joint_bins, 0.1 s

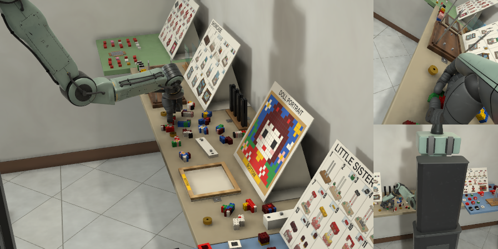R joints -21 20 71 34 -73 -65, 560 316 13, 0 2 -100, 15 99 2, 2, tips 23 40 128, 25 69 131, 8 52 88, -13 48 78. Torso joints 708. Base. Camera 364 -1698 940, 12 90 -43, 99 -15 -5

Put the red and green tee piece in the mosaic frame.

128 128 129 128 127 129 1 128 129 128 128 127 128 128 128 127 128 128 127 128 128 128 128
